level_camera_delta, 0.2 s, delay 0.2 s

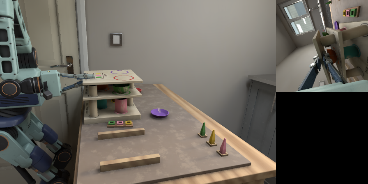R -199 183 750, 90 -3 44, 2 100 2, 10. Base. Camera 366, 1 30 95, 100 -2 0

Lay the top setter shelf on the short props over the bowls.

R499504501500500500514 B500500500
